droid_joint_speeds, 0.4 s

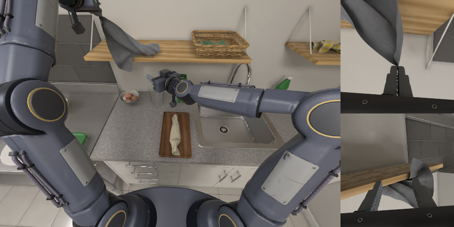R joints -13 27 27 101 26 -16 -51, 562 102 389, 76 62 -17, -63 78 1, 53. L joints -19 24 -27 36 0 57 -11, 654 321 601, 90 1 -43, -1 100 0, 1. Torso joints 593. Base. Head 3 48. Camera 51 5 695, 67 3 -74, 5 -100 0

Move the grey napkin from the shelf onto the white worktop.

[0.33, 0.85, 0.62, -0.35, -1.03, -0.32, 0.20, 0.52, -0.01, -0.01, 0.00, 0.01, 0.00, 0.00, 0.00, 1.00, 0.000, 0.000, 0.000, 0.000, 0.00, 0.00]
